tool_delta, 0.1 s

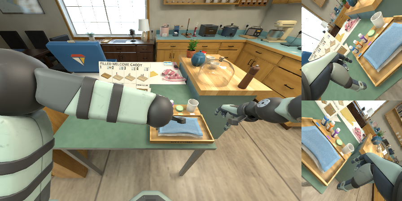R 322 379 282, 1 100 0, -2 0 100, 48, tips 12 -2 105, 12 80 105, 5 36 62, -8 34 55. L 27 386 289, -1 100 -1, 0 -1 -100, 48, tips 13 2 104, 13 -81 105, 6 -36 62, -8 -34 56. Base. Head 0 42. Camera 1374, 0 67 74, 100 0 0

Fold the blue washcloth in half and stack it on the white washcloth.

done
